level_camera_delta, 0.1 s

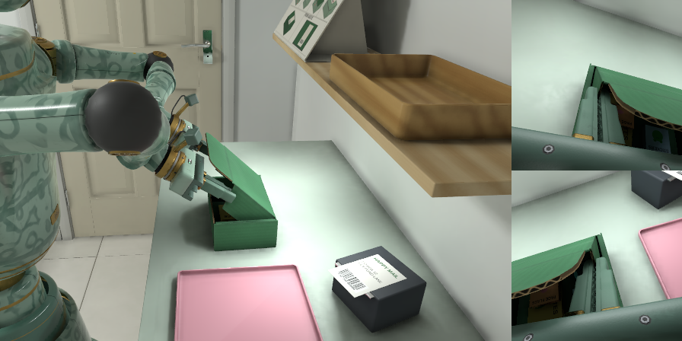R -41 436 782, 84 54 10, 9 4 -100, 2. L -69 435 970, 83 54 14, 19 -4 -98, 2. Base. Camera 1366, 1 43 90, 100 -3 0

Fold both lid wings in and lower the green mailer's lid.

R492515503501499484498 L492516496503502484498 B500500500
